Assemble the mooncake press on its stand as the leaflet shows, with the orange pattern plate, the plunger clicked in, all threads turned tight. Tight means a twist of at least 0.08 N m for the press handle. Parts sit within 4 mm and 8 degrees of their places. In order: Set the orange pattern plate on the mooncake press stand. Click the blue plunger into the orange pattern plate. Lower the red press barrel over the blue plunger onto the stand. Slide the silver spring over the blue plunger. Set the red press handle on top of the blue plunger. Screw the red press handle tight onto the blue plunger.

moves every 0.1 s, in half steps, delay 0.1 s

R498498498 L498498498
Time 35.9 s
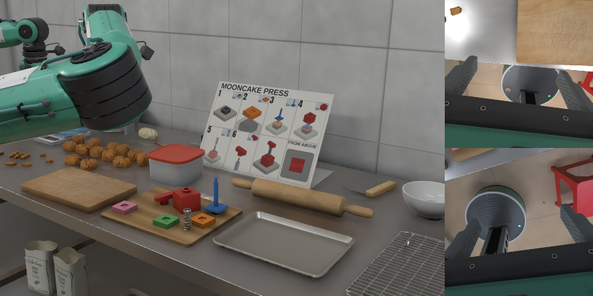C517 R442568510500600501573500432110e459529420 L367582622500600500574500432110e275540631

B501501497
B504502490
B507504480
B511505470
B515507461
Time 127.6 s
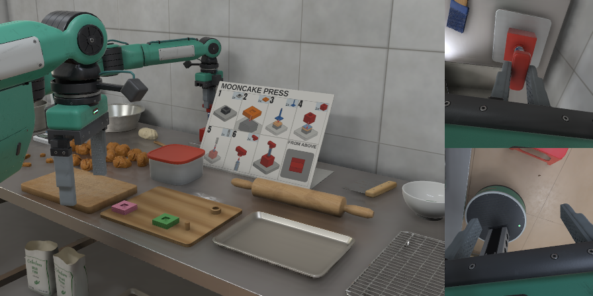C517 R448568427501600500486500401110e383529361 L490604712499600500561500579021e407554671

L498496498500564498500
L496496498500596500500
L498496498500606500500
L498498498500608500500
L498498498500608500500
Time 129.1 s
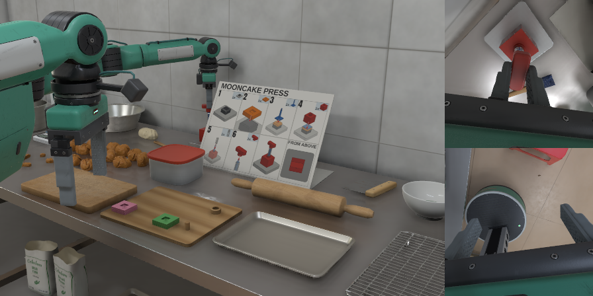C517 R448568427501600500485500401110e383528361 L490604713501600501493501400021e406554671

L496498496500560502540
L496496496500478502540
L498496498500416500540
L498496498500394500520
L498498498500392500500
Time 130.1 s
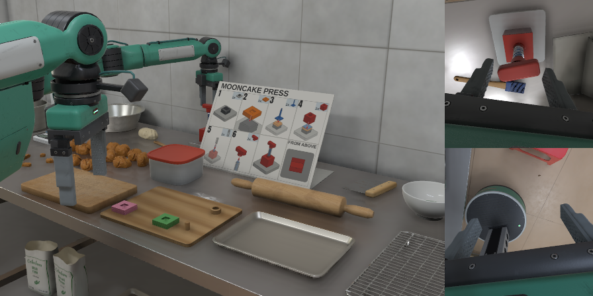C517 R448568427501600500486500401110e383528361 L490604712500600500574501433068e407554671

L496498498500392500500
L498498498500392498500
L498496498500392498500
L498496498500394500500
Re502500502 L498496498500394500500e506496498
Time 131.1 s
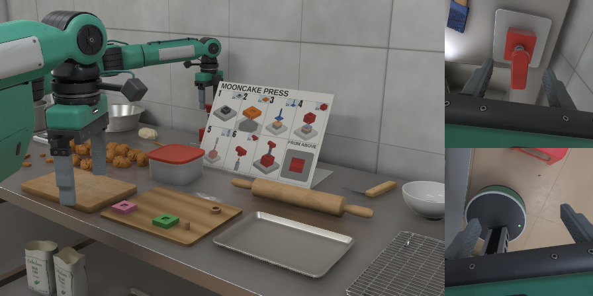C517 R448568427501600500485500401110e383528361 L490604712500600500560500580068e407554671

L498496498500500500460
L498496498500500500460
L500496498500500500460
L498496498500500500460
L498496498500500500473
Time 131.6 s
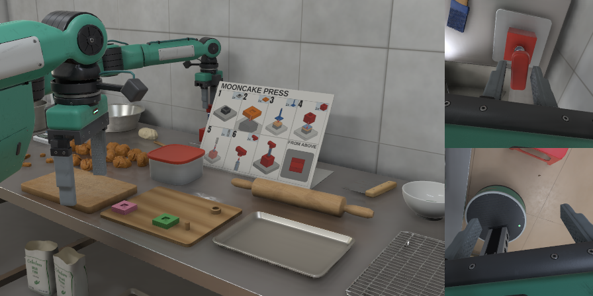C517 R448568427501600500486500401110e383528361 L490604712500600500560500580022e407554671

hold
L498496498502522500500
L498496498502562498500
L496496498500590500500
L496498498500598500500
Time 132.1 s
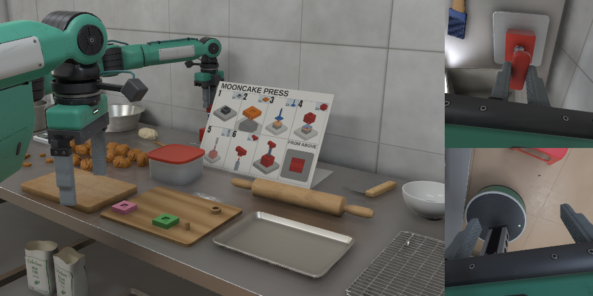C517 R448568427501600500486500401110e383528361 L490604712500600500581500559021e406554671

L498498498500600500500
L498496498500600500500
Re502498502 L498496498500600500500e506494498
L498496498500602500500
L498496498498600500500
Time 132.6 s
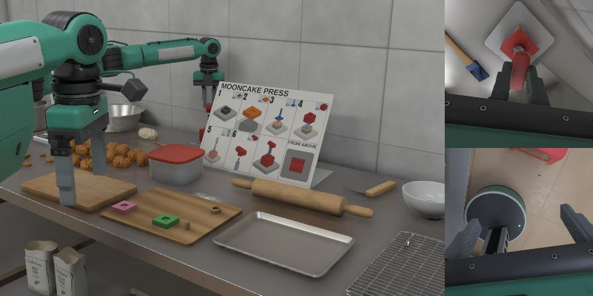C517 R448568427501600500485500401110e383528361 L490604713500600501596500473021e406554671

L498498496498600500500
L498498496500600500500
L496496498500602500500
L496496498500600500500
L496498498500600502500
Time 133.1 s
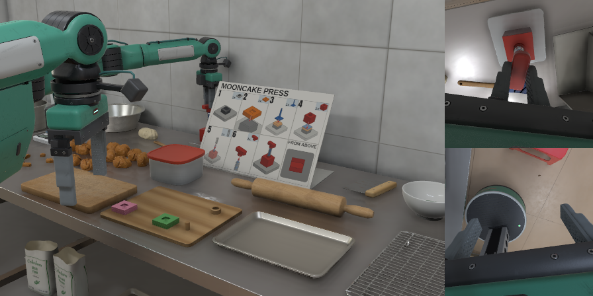C517 R448568427501600500485500401110e383528361 L490604713501600500536500407021e406554671

L498498498500600502500
L498496496500600502500e508496500
L496496496500578500500
L496496498500540500500
L496498498498512502500
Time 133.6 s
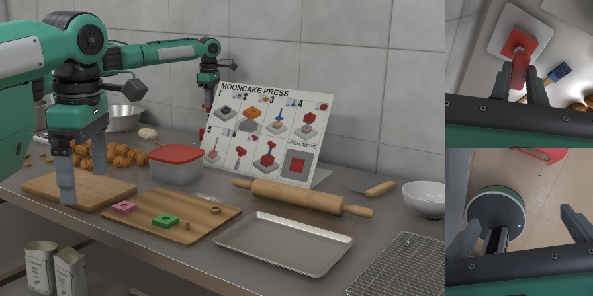C517 R448568427501600500486500401110e383528361 L490604713501600501459501409021e406554671

hold
hold
L496496496498512502507
L496496496498526500500
L496496496500532500500
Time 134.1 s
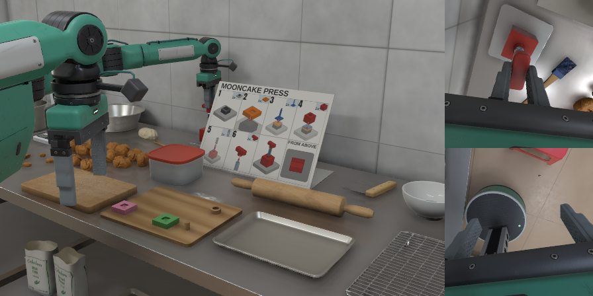C517 R448568427501600500485500401110e383528361 L490604713500600500452500412021e406554671

L496496498500532500500
L496498498500530502507
L498498498500530502500
L498498498500532500500
L496496498500530500500
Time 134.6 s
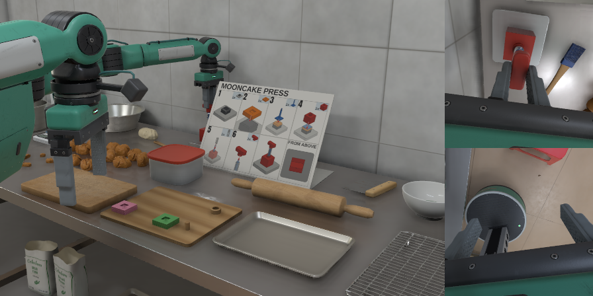C517 R448568427501600500485500401110e383528361 L490604713500600500432500427021e407554671

L496496498500522500507
L498496496500512500507
L498498496500506500507
hold
L498498498498502500540
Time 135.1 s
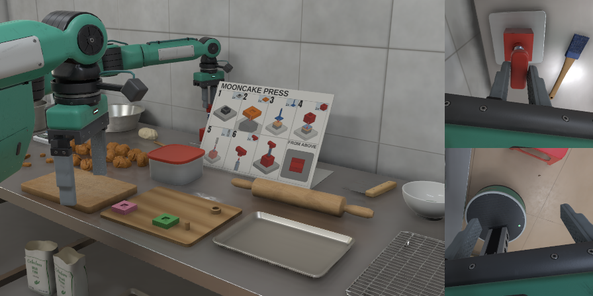C517 R448568427501600500486500401110e383528361 L490604713500600500423500436023e406554671

L498498498498502500540
L498496498500502500525
hold
L496492498
L496478498
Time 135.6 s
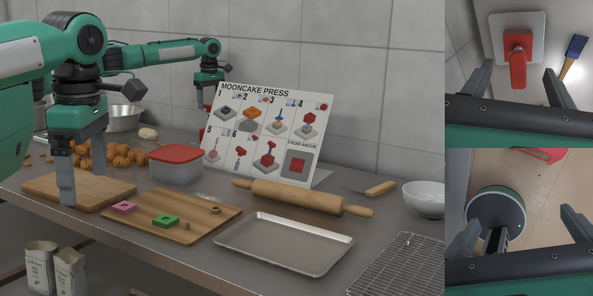C517 R448568427501600500485500401110e383528361 L490604712500600500422500437070e407554671

L498458498
L498438496
L496422494
L487416487
L479416477
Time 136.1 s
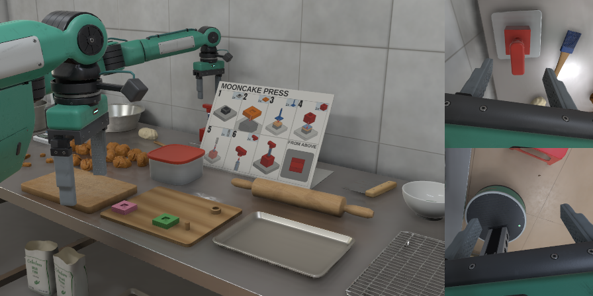C517 R448568427501600500486500401110e383528361 L490592712500600500422500437070e408552671

L470422465
L466432459
L470446463
L479460475
L489478484
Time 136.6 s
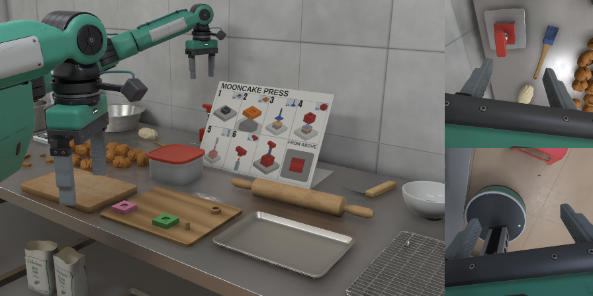C517 R448568427501600500485500401110e383528361 L483573704500600500422500437070e401550673

hold
hold
hold
hold
hold
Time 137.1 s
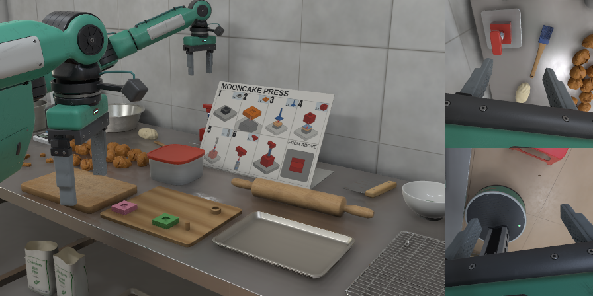C517 R448568427501600500486500401110e383528361 L483571703500600500422500437070e401550673

hold
hold
hold
hold
hold
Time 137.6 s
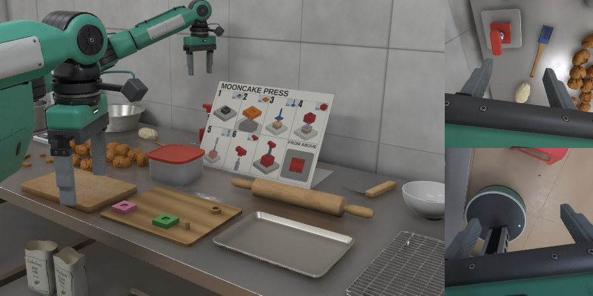C517 R448568427501600500486500401110e383528361 L483571702500600500422500437070e401550673

done
